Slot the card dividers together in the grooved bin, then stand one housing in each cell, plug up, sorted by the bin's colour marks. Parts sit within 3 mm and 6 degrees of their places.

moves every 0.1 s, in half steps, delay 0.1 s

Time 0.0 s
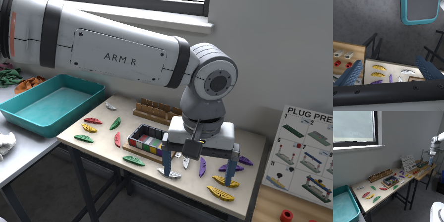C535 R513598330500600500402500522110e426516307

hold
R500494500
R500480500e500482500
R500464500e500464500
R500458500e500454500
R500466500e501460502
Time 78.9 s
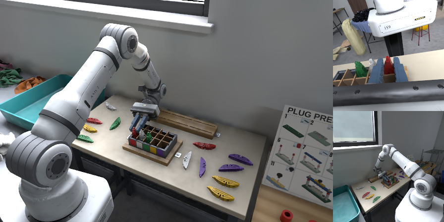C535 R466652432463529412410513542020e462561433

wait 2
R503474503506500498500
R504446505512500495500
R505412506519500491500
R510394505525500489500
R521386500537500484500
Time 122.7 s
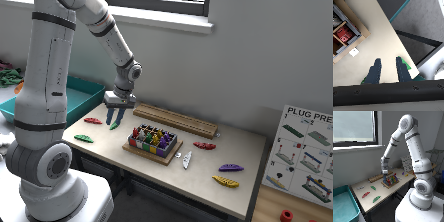C535 R443646436465593488424464445030e440516393

R426534509551460501500
R436534508544466499500
R448536507536472498500
R461540507527478498500
R473540505516486497500
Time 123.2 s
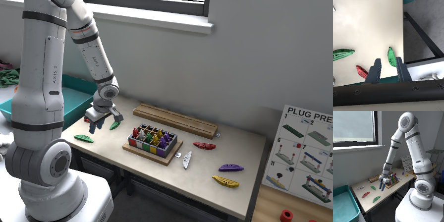C535 R425655438463592514449493414030e435516395

R483536504507494499500
R493522504503498500500
R498508501
hold
hold
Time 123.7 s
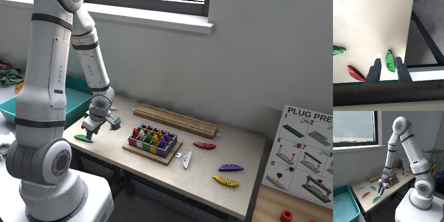C535 R421663439463591519455500411030e436520402

R493518504
R485536505
R484542506
R487532506
R493518504
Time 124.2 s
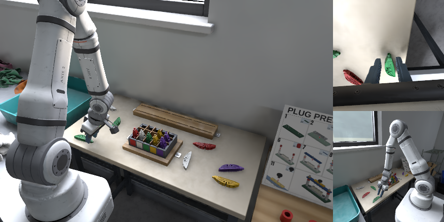C535 R419668440462591519455500411030e436524409

hold
hold
R502498499501500502484
hold
hold
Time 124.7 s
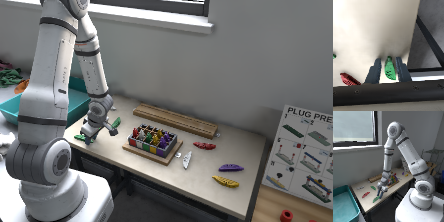C535 R418670440462591519455500411030e436526411

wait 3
R500500500500500500496
hold
hold
R504484499497502500504
R509468498493506501500
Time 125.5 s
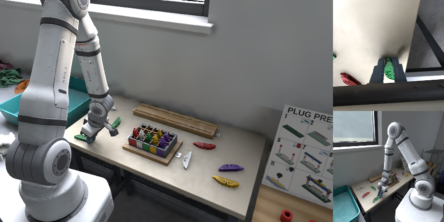C535 R418670440462590519455500411017e436526411

R517462496487510500500
R525464495481514503500
R534464494476520502500
R543464492470524502500
R552460490464530502500
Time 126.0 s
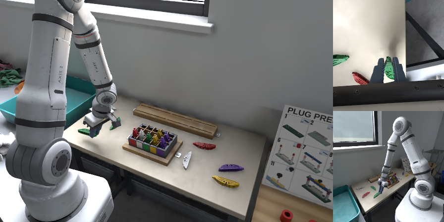C535 R424661439463592510444486418016e436520402

R560456490457536500500
R570450487451542498500
R576444484447544493500
R579440485446546489500
R578440486446546486500
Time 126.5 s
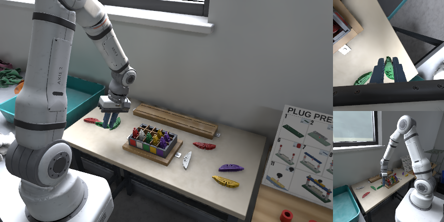C535 R442648436464592485420462453016e440517396

R578440486446544486500
R578440486446544483500
R578440486446542478500
R575440486447542475500
R576438487448540473500
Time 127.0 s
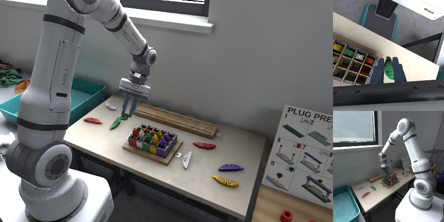C535 R460634434468585459406465501016e446519398

R575442489448538473500
R569460488448534473500
R560486490449528475500
R544526493454518484500
R527556495464510492500
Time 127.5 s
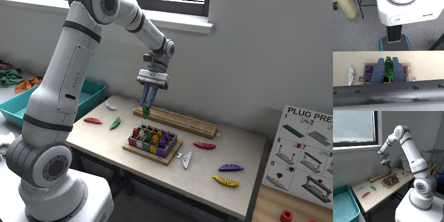C535 R480622431470567432409502542016e455527405

R512564495476506500500
R503550497486502502500
R500528497494500502500
R497512500
hold
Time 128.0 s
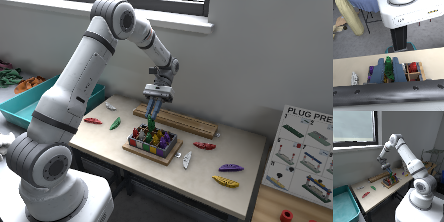C535 R483634430468555422411510544016e463540417

R499500498500500500500
R500500500
R501510502495500497500
R501524504489502496500
R504534507484500500500
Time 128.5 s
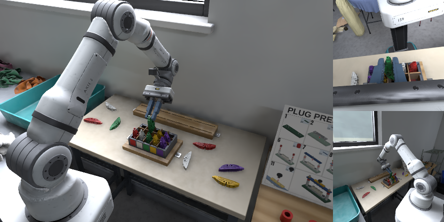C535 R482636430469553421411512543016e463541417

R506540510484500506500
R505542509488500508500
R504544507491500505500
R503540503494500502500
R501536502
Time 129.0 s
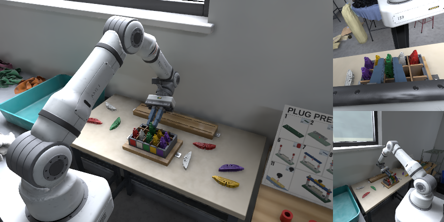C535 R483645432467543416410514542016e467554425

R500526500
R500518500
hold
hold
hold
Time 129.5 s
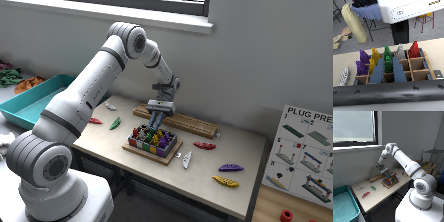C535 R484652432467542416410514542016e469559428

R499500498500500500510
R499500498500500500504
hold
hold
hold
hold
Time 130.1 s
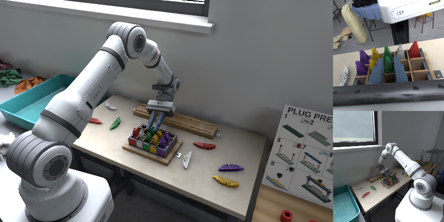C535 R483652432467542416410514542020e469559428

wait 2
R503476503506500498500
R504446507512500495500
R506412510519502489500
R510396512523506480500
R519404510518518466500
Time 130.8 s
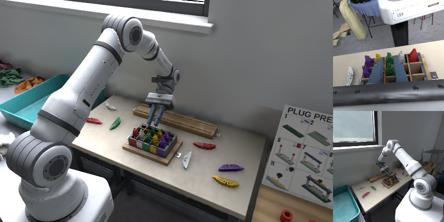C535 R484645433468548418411514543020e466550423

R527428503511530454510
R529470496502540448500
R530504492494546447500
R531524490491548450500
R531528490489548451500
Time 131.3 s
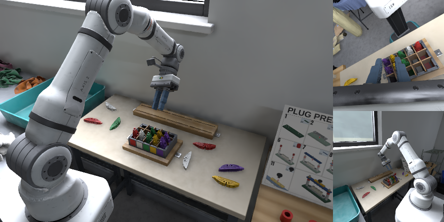C535 R491628434472568432437541566030e462535411

R528528486489550451500
R528530486491552453500
R529530488491552453500
R531530490492552454500
R531528490492554454500
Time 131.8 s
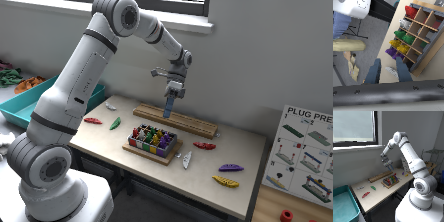C535 R498636431474574438494563578030e467536409

R529528488493554456500
R529528488492556457500
R529528488492556457500
R529528488492558460500
R529530488493558461500
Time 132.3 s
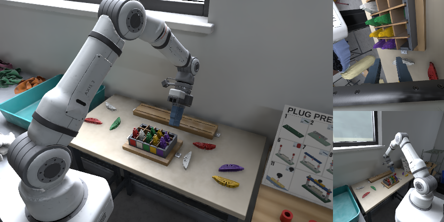C535 R506643429476580445555558561030e471537407

R529530488493558461500
R529528488493558461500
R528528489494560463500
R529528488494560463500
R531528490494562466500
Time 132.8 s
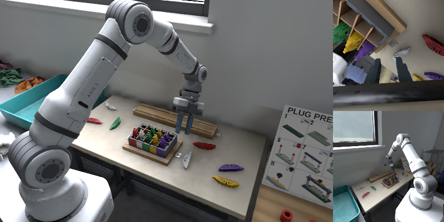C535 R513650426477585452590537523030e476539405

R529528488495562467500
R528530489497558469500
R524530488496554471500
R516528488497542479500
R508526488497528487500
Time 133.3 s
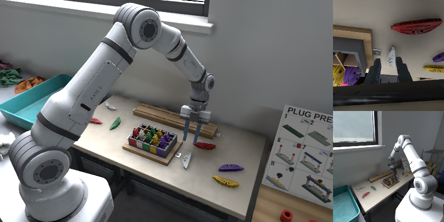C535 R521659423480590461594506466030e481542402

R503516492
R500508497500504497500
R500500500502500499500
hold
R500502500
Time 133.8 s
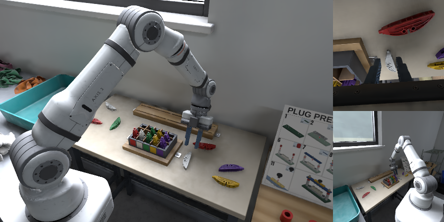C535 R522662421481591463589500454030e482543402

R498518494
R494536487
R491540484498500501500
R491534487
R496520493
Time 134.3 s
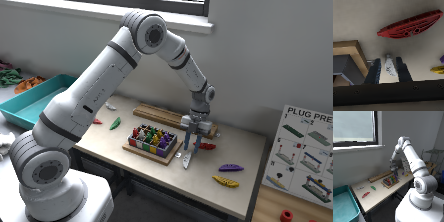C535 R521668419480590462589500454030e484545403

hold
hold
R500498500500500500483
hold
hold
